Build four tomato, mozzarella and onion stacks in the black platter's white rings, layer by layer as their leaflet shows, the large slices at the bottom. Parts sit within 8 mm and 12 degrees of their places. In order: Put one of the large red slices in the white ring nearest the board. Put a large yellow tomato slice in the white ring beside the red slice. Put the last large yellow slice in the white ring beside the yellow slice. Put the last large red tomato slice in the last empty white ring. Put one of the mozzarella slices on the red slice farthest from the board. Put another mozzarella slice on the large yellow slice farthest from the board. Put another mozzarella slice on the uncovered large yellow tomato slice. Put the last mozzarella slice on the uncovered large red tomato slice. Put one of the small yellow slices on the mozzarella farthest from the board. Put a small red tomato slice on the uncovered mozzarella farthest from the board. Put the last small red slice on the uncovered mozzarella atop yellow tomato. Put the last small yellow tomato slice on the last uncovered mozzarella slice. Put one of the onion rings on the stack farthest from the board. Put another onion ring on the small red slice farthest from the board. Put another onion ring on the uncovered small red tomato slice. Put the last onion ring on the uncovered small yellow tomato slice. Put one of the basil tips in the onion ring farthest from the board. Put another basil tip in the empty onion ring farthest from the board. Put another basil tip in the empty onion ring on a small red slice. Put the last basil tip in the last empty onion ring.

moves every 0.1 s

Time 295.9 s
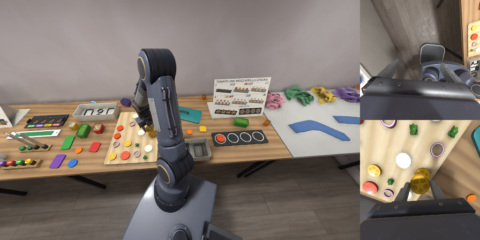C552 R452666363500600500581500559054e484543333 L390570200500600500535500594110e463529179 E430552

R557494497500505499500
R557496497500506500500
R557496497500506500500
R557496497500505500500
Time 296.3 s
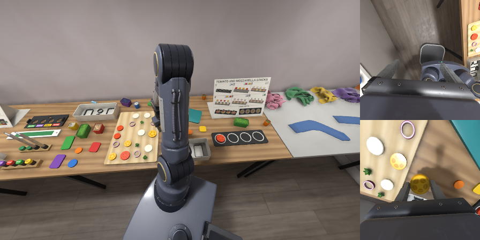C552 R474664362500600500585500553054e495538327 L390570200500600500535500594110e463529179 E430552

R558497497500505500500
R557498497500506499500
R558498497500506499500
R556498497500505500500
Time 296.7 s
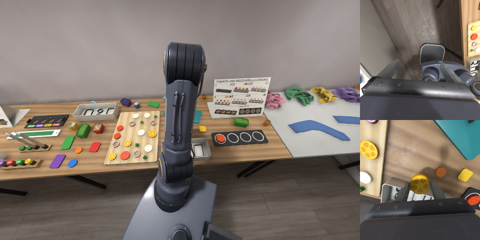C552 R501663360500600500589500545054e502536322 L390570200500600500535500594110e463529179 E430552

R556499497500505500500
R557499498500505500500
R558500498500505499500
R558500497500505499500
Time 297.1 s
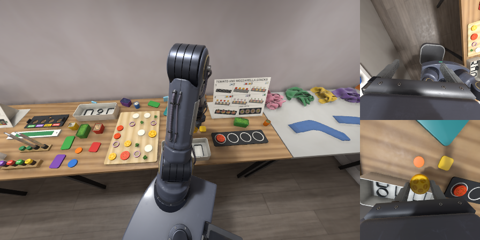C552 R526663359500600500593500538054e505537324 L390570200500600500535500594110e463529179 E430552

R557501497500505500500
R558501497500505500500
R557502497500505499500
R558502497500506499500
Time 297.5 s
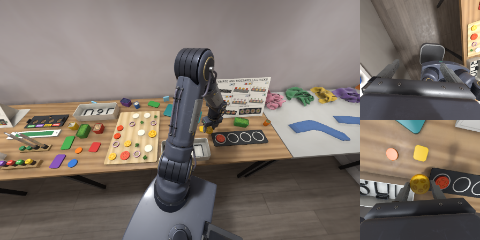C552 R550664358500600500595500530054e510542331 L390570200500600500535500594110e463529179 E430552

R558503497500506500500
R557504497500505500500
R556505497500505499500
R556507497500505499500
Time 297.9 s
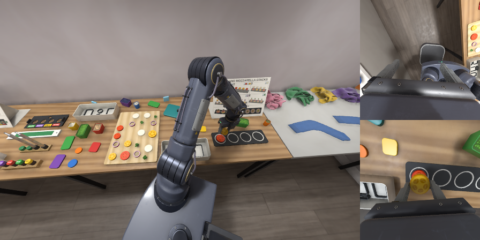C552 R575666356500600499598500522054e521551339 L390570200500600500535500594110e463529179 E430552

R554510497501505500500e534526509
R547514497501505500500
R538517497500504499500
R522517499500503499500
